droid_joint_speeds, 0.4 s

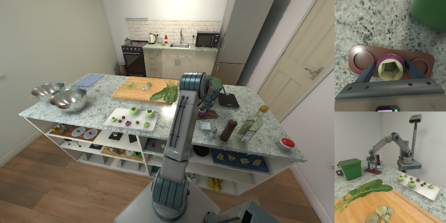R joints 61 42 -18 85 26 50 -64, 263 -574 34, 15 -7 -99, -44 -90 0, 90. Torso joints 530. Base. Head -45 42. Camera -17 91 638, 53 -52 -67, -70 -71 0

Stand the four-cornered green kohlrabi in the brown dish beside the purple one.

[-0.16, -0.21, -0.08, 0.00, -0.13, 0.21, 0.21, 0.18, 0.000, 0.000, 0.000, 0.000, 0.00, 0.00]
